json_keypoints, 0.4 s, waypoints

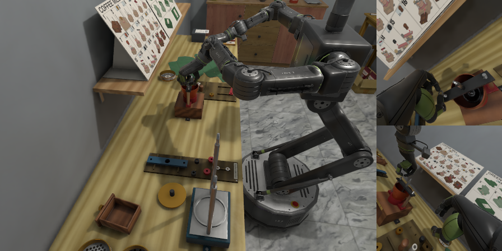R 513 -222 221, 44 24 -87, 77 40 50, 31, tips 15 24 124, 23 70 125, 6 70 125, -10 40 66, -21 39 60. L 585 58 186, 1 11 -99, -99 -16 -3, 3, tips 18 -34 106, 19 -58 108, 6 -44 64, -10 -42 57, -22 -41 52. Base. Camera 448 977 760, 11 -74 -66, -99 -14 0
{"right": {"points": [459.9, -250.0, 324.7, 493.3, -231.9, 208.0, 532.6, -211.4, 233.7], "thumb": [15.2, 23.7, 124.0], "index": [23.3, 69.8, 125.4], "middle": [6.0, 70.1, 125.4], "ring": [-10.1, 40.1, 66.1], "little": [-21.4, 38.6, 59.7]}, "left": {"points": [584.1, 45.2, 305.2, 574.1, 56.7, 185.6, 596.5, 60.2, 186.2], "thumb": [18.2, -33.5, 106.2], "index": [19.1, -57.9, 108.0], "middle": [6.4, -44.4, 64.1], "ring": [-10.3, -42.1, 57.4], "little": [-21.8, -41.0, 52.0]}, "base": [0.0, 0.0, 0.000]}

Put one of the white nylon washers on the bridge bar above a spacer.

{"right": {"points": [460.0, -250.0, 324.7, 493.3, -231.8, 208.0, 532.6, -211.3, 233.6], "thumb": [14.8, 23.1, 124.0], "index": [23.2, 70.1, 125.4], "middle": [6.0, 70.6, 125.4], "ring": [-10.2, 40.1, 66.2], "little": [-21.0, 38.7, 59.7]}, "left": {"points": [581.7, 45.9, 297.8, 573.0, 57.5, 178.2, 592.7, 60.7, 178.8], "thumb": [18.0, -35.3, 105.0], "index": [19.8, -53.1, 105.3], "middle": [6.4, -44.5, 64.1], "ring": [-10.4, -42.4, 57.4], "little": [-21.3, -40.6, 52.2]}}
